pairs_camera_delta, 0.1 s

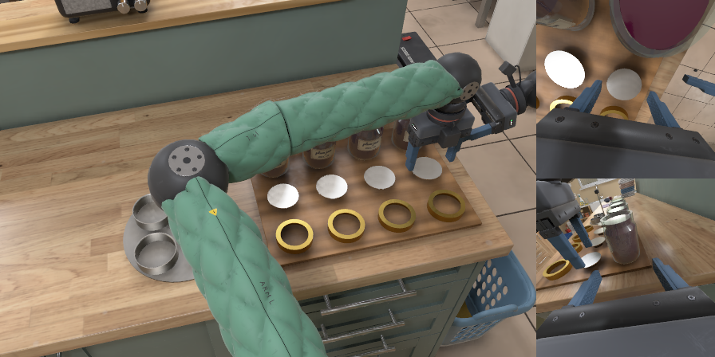R 408 -125 1103, -93 34 10, -20 -73 65, 90. L 336 -40 1024, 4 66 75, 97 -21 13, 80. Camera 811, -5 -66 -75

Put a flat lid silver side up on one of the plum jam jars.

R: position x=-2 y=+0 z=-1 | L: position x=-2 y=+0 z=-1 rotation rx=+0.0 ry=-0.1 rz=+0.0
